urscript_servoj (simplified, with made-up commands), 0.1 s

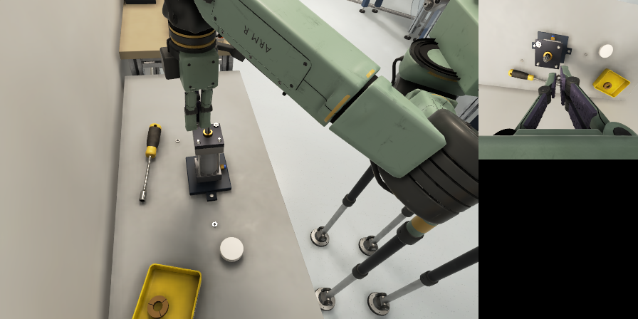R joints -72 111 70 99 66 105 120, 665 138 221, 0 0 -100, -44 90 0, 6. Torso joints 603. Base. Camera 575 513 584, 1 -63 -78, -99 -11 8
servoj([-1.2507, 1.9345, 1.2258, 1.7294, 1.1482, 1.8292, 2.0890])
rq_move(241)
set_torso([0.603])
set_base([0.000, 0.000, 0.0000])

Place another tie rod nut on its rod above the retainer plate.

servoj([-1.2495, 1.9003, 1.2489, 1.7717, 1.1685, 1.7966, 2.0791])
rq_move(246)
